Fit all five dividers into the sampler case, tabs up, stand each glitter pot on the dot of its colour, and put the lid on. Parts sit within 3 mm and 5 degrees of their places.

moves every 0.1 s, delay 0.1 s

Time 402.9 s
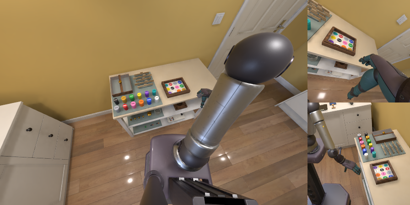C559 R584656355500600500505500600096t515488623i521606624m504606625r487607622l472604602e551530296

B534542499
B529536499
B521526500
B510514500
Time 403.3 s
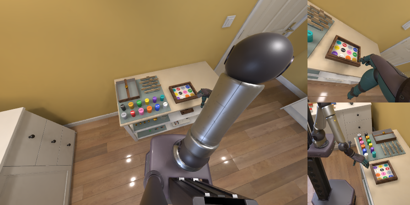C559 R585656354500600500505500600096t515488623i521606624m504606625r487607622l472604602e552530296

hold
hold
hold
hold
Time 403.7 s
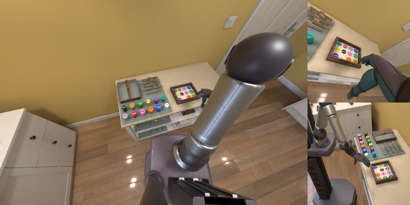C559 R584656354500600500505500600096t515488623i521606624m504606625r487607622l472604602e550530298

hold
hold
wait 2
Rm500498500
Ri498500500m500481499r500489501l500498501
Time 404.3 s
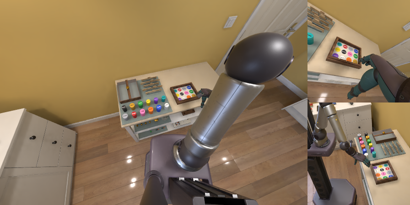C559 R584656355500600500505500600096t515488623i521606624m504606625r487607622l472604602e550530298

Ri496500500m500456485r500458494l502476507
Ri495500500m502446462r502437467l506446496
Rm502461457r503451448l507440468
Ri498500500m502484470l505463455
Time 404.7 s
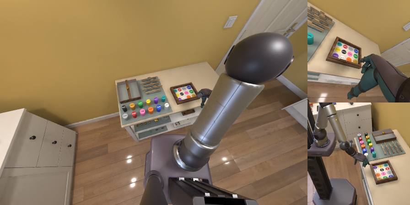C559 R584656355500600500505500600075t515488623i517605624m505552598r489549601l476561605e550530298

Rl501490466
Rm500499494l500500486
Rm500500496r500500498l500502495
R499500500m500500497r500501496l500501497
